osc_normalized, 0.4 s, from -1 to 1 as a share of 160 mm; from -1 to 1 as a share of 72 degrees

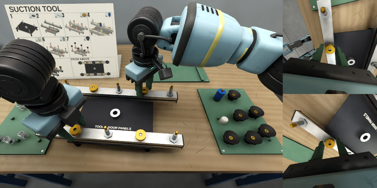R 505 -10 943, 0 0 -100, -74 68 0, 38. L 358 181 943, 0 0 -100, 91 -40 0, 38. Base. Head 0 50. Camera 200 0 1281, 65 0 -76, 0 -100 0

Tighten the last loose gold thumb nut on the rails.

[0.000, 0.000, 0.000, 0.000, 0.000, 0.003, 1.00, 0.000, 0.000, 0.000, 0.000, 0.000, -0.004, 1.00, 0.000, 0.000, 0.000, 0.000, 0.000]
